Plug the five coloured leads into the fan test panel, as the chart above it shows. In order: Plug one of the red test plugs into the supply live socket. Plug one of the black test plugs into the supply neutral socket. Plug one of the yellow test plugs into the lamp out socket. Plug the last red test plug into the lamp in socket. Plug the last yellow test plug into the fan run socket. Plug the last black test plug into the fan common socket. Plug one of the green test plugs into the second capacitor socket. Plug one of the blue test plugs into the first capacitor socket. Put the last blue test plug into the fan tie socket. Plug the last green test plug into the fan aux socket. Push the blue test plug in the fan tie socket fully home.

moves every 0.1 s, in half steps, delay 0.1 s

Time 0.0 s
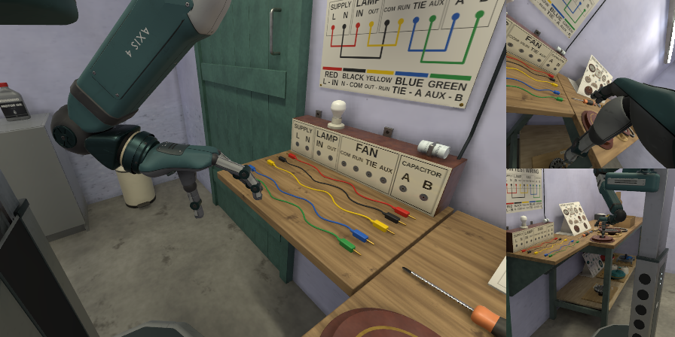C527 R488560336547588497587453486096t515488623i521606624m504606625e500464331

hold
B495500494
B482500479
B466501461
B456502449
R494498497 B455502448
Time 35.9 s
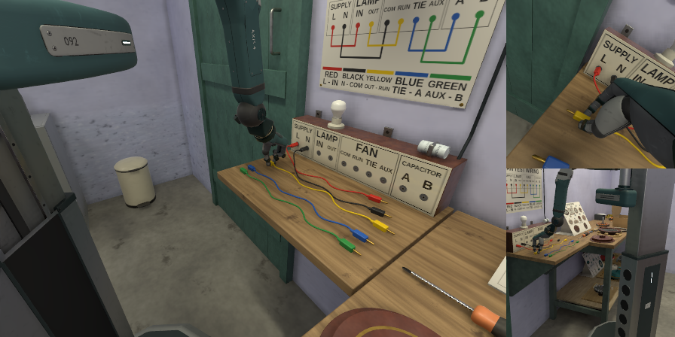C527 R516591438488597521587500550002t515533624i516557626m506544570e485455395

R511458491501514510500t501508498m500500497
R519464486503522516500
R523474484504528518500m500500497
R525482482504530520500
R526486480504532520500
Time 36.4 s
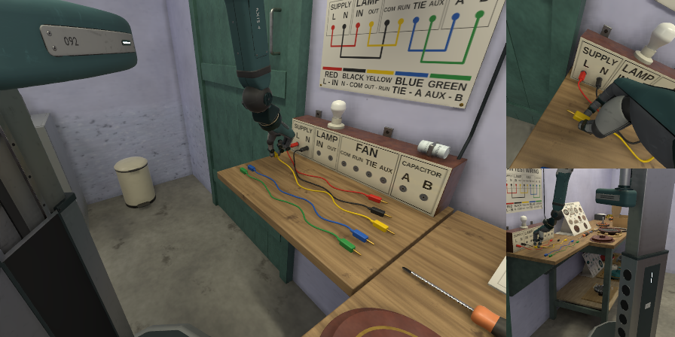C527 R520582436481595526593509534002t515533625i516557626m506544566e487446392

R526488480504532520500m500501498
R526488480504532520500
R526488480504532520500
R526490480504532518500
R526492480504532518500
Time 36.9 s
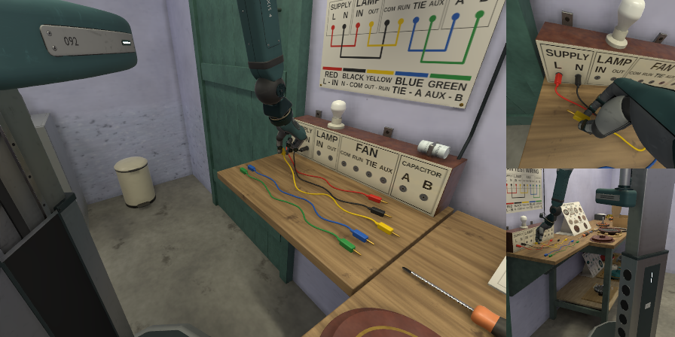C527 R526578431474589537596526506003t515533625i516557626m506545563e490442387

R526494478502534518500
R526496478502534518500
R524496480501534516500
R524498480501534516500
R524500480501534516500
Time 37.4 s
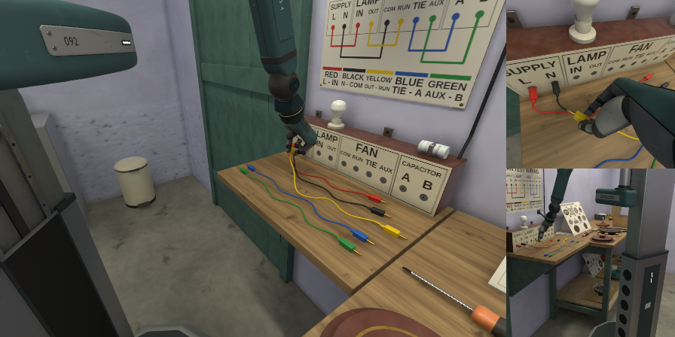C527 R532577426472584548588542478003t515533625i516557626m506545563e492441383

R526502478501534516500
R526504478501534514500
R526504480501534514500t502509498
R524506478499534514500
R524506478499534514500
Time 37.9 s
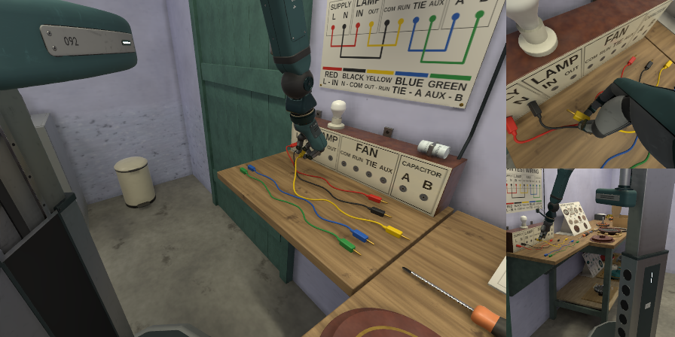C527 R539577422477579557571553454003t516533625i516557626m506545563e495443380

R524508480499536514500
R527510484499536514500
R531514491499532512500t501509497i501491497
R532518499499528510500
R531518505499522508500t501511496i501490496
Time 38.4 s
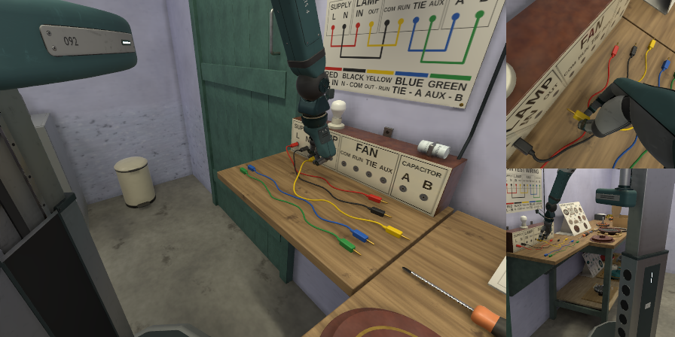C527 R546580418486577562546561435002t516534625i516557626m506545563e498447378

R525516510499514506500t502512496i502488496
R515510509t501514495i502486495
R504504504500502500500t502515495i503485494m500500499
Rt501510497i502489496
Rt500507498i501492497
